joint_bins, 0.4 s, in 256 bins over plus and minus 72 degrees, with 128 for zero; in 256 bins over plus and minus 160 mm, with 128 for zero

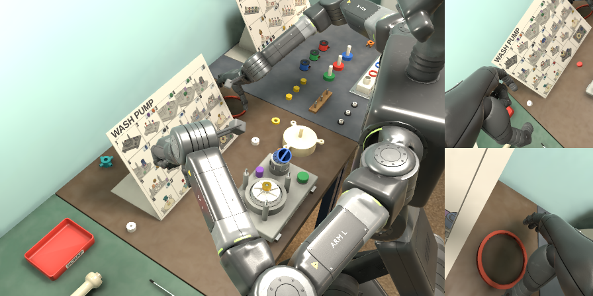R joints 75 51 -109 95 33 -63 99, 507 -332 864, -1 -5 -100, 87 -50 2, 96, tips 15 -26 115, 21 119 116, 4 120 118, -12 120 113, -28 116 93. L joints 82 72 -67 118 91 -67 7, 418 253 1143, 0 0 -100, -77 64 0, 41, tips 15 -8 117, 15 -85 118, 6 -43 74, -10 -40 66, -21 -39 59. Torso joints 389. Base. Camera 100 855 1927, 24 -65 -72, -94 -35 1

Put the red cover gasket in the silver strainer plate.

122 124 129 122 123 132 132 255 128 131 129 128 126 130 128 126 130 128 125 130 128 126 130 128 128 128 128 128 128 128 109 128 128 128 128 128 128 128 128 128 128 128 128 128 128 128 128 128 128 128
